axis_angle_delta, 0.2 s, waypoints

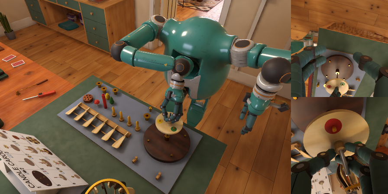R 439 91 187, 47 11 -88, 16 96 21, 5, tips 0 -15 145, 12 17 147, -12 -2 143. L 392 365 306, 0 0 -100, 99 17 0, 50, tips 0 34 145, 12 -33 147, -12 -33 147. Base. Camera 946 321 850, -59 -41 -69, -58 81 0

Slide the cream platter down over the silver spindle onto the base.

right position: 0.0 0.0 -3.0; gripper: 0.0; thumb: 0.0 0.7 -0.3; index: 0.0 -1.1 -0.4; middle: 0.0 0.0 0.0
left gripper: 5.0; thumb: 0.0 0.0 0.0; index: 0.0 -0.1 0.0; middle: 0.0 -0.1 0.0
base: 0.0 0.0 0.0
